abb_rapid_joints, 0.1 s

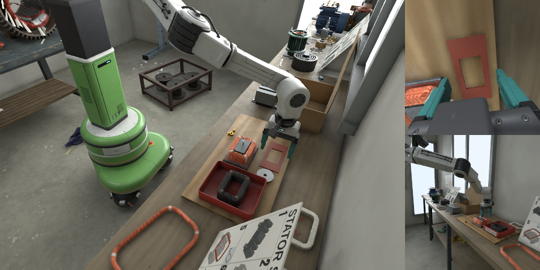R joints 41 80 -115 73 87 -63 -56, 925 -134 50, 0 0 -100, 100 0 0, 84. Torso joints 483. Base. Camera 968 -796 636, -34 67 -65, 89 47 1
MoveAbsJ [41.4,79.9,-114.8,72.6,87.2,-63.4,-55.7], vmax, fine, tool0;
g_MoveTo 83.8;
Set_torso [482.5];
Set_base [0.0,0.0,0.0];

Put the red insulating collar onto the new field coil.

MoveAbsJ [40.4,77.7,-115.0,69.8,86.3,-62.5,-56.8], vmax, fine, tool0;
g_MoveTo 43.9;
Set_base [0.0,0.1,0.0];
